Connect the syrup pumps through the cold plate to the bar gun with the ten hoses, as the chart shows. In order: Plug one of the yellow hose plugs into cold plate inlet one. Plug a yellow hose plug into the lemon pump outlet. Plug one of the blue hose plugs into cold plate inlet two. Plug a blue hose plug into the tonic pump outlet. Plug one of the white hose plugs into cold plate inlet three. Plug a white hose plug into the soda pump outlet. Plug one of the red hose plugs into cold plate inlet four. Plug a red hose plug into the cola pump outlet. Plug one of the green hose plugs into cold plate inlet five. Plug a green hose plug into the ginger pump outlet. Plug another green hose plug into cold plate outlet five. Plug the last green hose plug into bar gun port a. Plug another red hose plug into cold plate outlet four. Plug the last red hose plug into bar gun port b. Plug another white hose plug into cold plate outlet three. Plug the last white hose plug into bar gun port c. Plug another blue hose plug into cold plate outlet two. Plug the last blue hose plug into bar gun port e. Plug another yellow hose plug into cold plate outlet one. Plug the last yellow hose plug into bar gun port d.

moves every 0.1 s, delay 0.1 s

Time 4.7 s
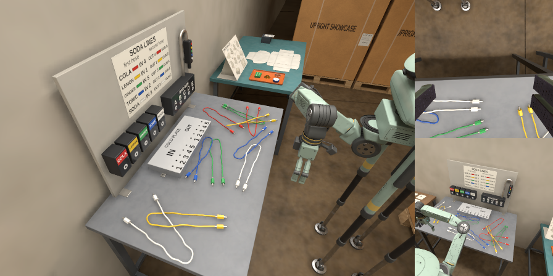C542 R587662387500600500460500408120e609633469

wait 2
R501501500499501499500
R503503499498503497500
R505505498496504495500e502502506
R507506498494506494500e503502510
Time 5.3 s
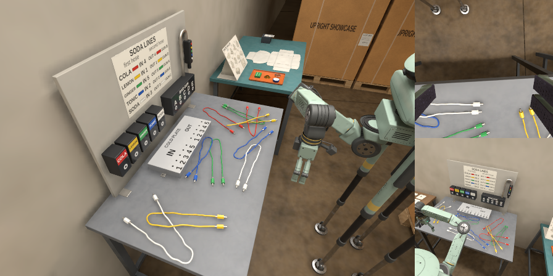C542 R588663387503600498458499409120e609633469

R509506498493508492500e504503513
R511506496491511489500e504505514
R512506495490513487500e505507516
R514504494488515484500e506508519
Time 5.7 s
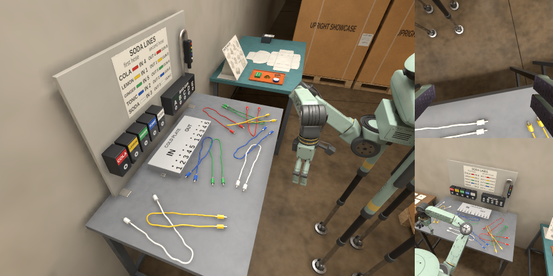C542 R592666385515598486446496416120e610634474

R515501493487518482500e508509522
R515498492487521479500e510510524
R514493492486523476500e511511525
R512487491485525472500e514512528
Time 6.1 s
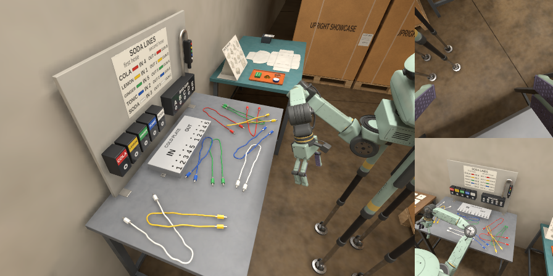C542 R598666382533587463425500434120e614638483

R508481492484528469500e516513529
R502474494484530466500e519515531
R494469497484531463500e521516531
R485464501484533459500e524516531
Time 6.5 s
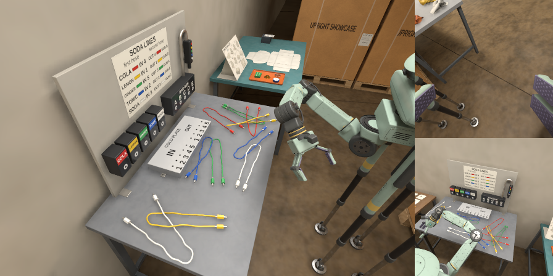C542 R601657379543557430410528467120e620642495

R475460507483534455500e528517532
R464460517481534451500e531518532
R454462527480533448500e533520531
R445468539479533445500e536520529
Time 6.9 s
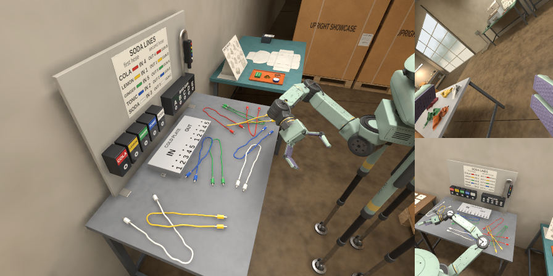C542 R589641384525512404437577493120e631648507

R437476553476532442500e540521528
R434488566473531440500e543521526
R436503576471529439500
R441519586468528438500
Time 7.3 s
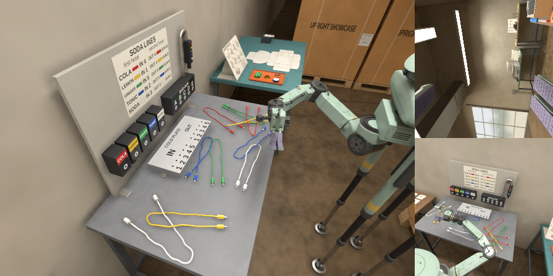C542 R563632407474477406510596474120e647656519

R450536594465526437500
R463551595462525438500
R477559588460524441500
R489559577462523445500e538514505
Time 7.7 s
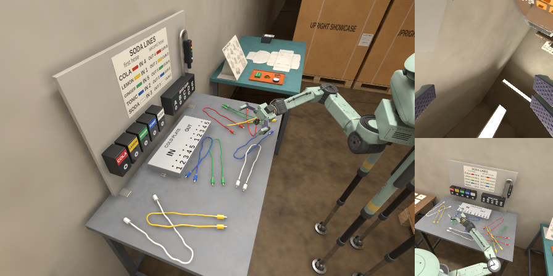C542 R544649445423485438555533424120e668664526

R496547561467521451500e526505502
R501528543473518458500e512498500
R503510530479516465500e502492499
R508501520482514468500e496486498
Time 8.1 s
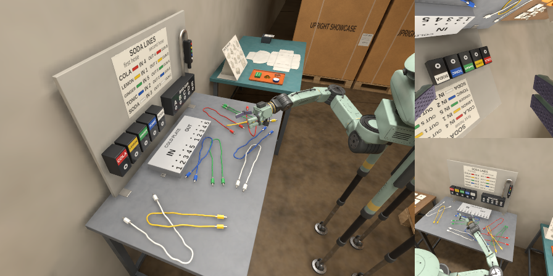C542 R543665468410520462529462412120e680667528

R513497514484514470500e494485498
R518498513484514470500e494486498
R519504521484516470500e495487498
R518513537483521468500e496484497
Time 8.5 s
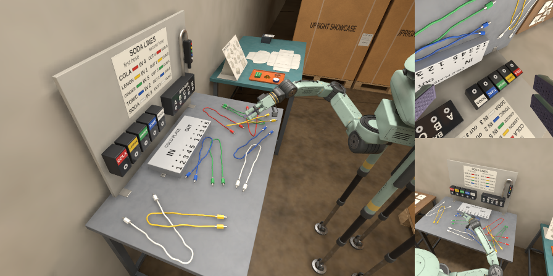C542 R550665476420553472484436425120e678661527

R515524559483530466500e496483497
R515534577483538466500e497485497
R519537587485543468500e497483496
R526534585488543472500e498484496
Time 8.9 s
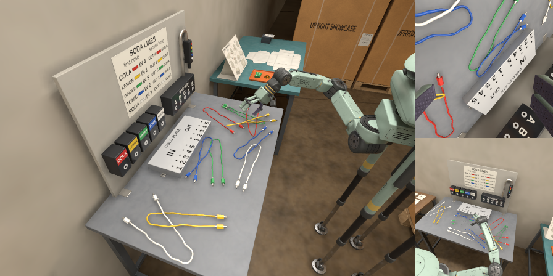C542 R556676501440579487431440460120e677657526

R533527579491542475500e499485496
R538522573493542477500e499485496
R540516562494539480500e497488497
R542511556496538481500
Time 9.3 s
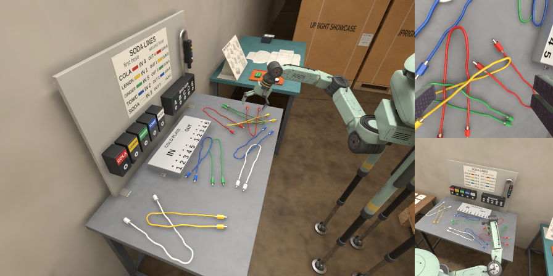C542 R572687535471596502407471524120e677650524

R541507548497534483500
R538503540498530486500
R536501534499527488500
R532499527500523489500
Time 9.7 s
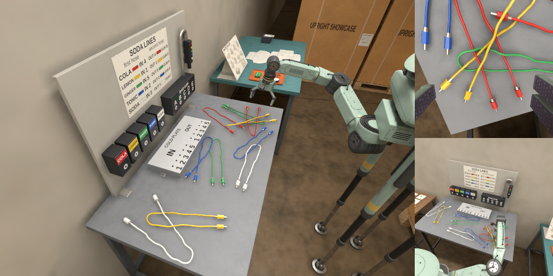C542 R588689552494600505424492564120e677647523

R527498522501520491500
R521498517501516493500
R517498513500512495500
R511499508500508496500
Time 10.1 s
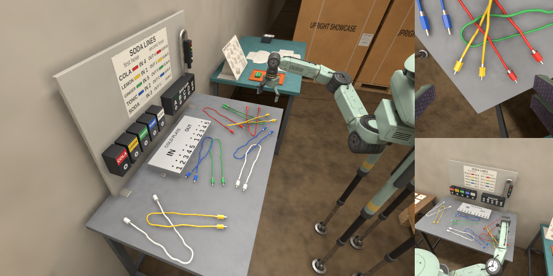C542 R597688558504600505440499580120e677645523

R506500504
hold
hold
hold
R500508500500500500460
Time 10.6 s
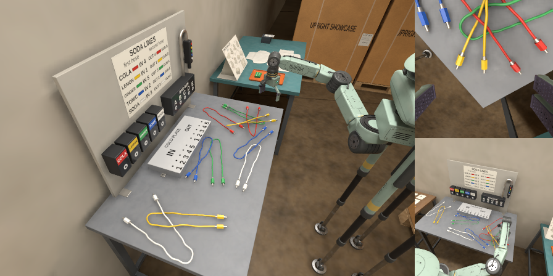C542 R599688560507600505444500583120e676645522

R500516500500500500460
R500520500500500500460
R500519500500500500460
R500519500500500500460e503506502
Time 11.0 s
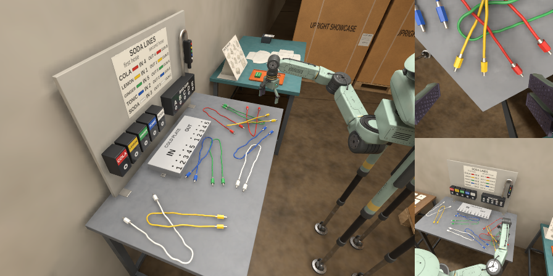C542 R599693560507600505444500583108e677647523

R500520500500500500460
R500519500500500500460
R500519500500500500460
R500520500500500500461
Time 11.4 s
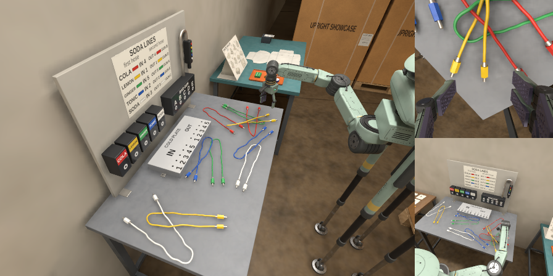C542 R599702560507600505444500583067e678652525

R500518500
R500511500
R500504500
hold
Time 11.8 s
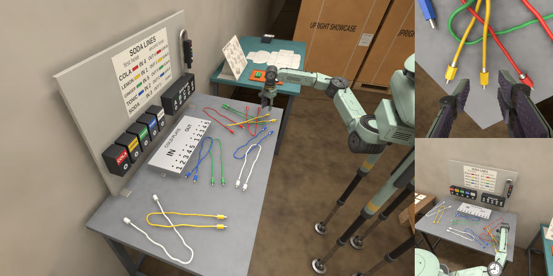C542 R599708560508600505444500583033e679654525

hold
R500505500499500501500
R501512500499500502500
R502520501498499503500e509510502
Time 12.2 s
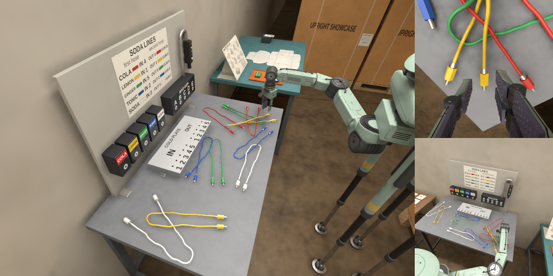C542 R599709560507600504444500583032e679655526

R502525502498499504500e509512503
R501524502498500503500
R500519501499500502500
R500514500
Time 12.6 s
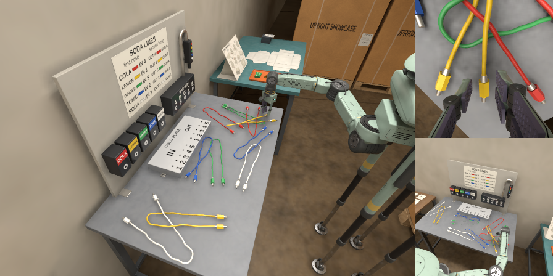C542 R600719560502600501443500582032e682660527

R501511500
R501509500
R500506500
hold
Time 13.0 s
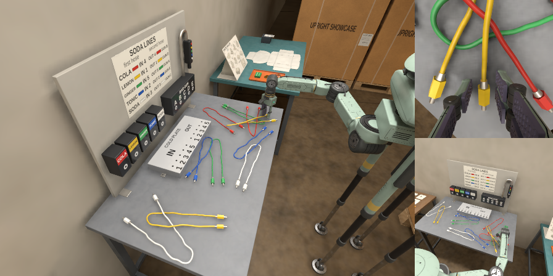C542 R600724561502600502443500582032e683663527

hold
R500500500500500500468
hold
hold
hold
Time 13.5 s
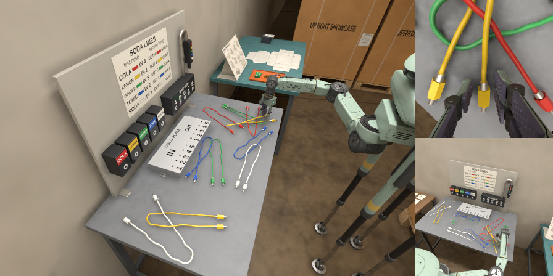C542 R600724560502600502443500582024e683663527

hold
hold
hold
hold
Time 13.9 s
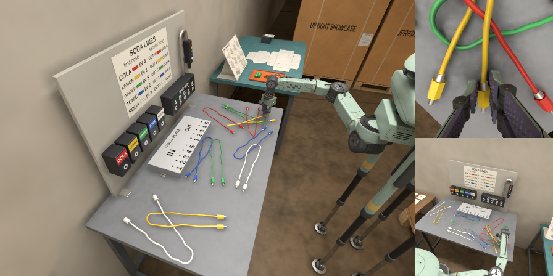C542 R600724560502600502443500582015e683663527

hold
hold
R500494500
R499487500500499500500
R498475499500498501500
